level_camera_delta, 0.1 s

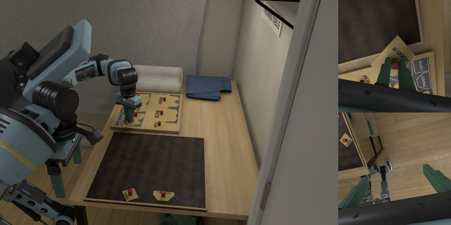R -228 513 564, 0 100 0, -7 0 -100, 110. L -158 725 1179, 0 100 0, -83 0 56, 15. Base. Camera 809, 2 50 86, 100 -3 0

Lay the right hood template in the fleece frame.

R500500500 L505512544500537500485 B500500500
